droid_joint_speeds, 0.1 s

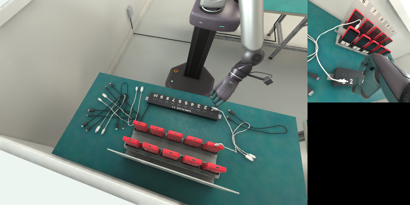R joints -11 48 21 97 94 -43 -67, 593 168 127, 2 -7 -100, 93 -36 5, 12, tips 18 28 106, 17 67 108, 6 44 74, -10 41 66, -22 39 60. Torso joints 746. Base. Camera 985 17 754, -41 -21 -89, -35 93 -6

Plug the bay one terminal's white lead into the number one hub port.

[-0.16, 0.12, -0.11, -0.01, -0.30, -0.07, -0.29, 0.87, 0.000, 0.000, 0.000, 0.000, 0.000, 0.000, 0.000, 0.000, 0.000, 0.000, 0.000, 0.000, 0.000, 0.000, 0.000, 0.000, 0.000, 0.000, 0.00]
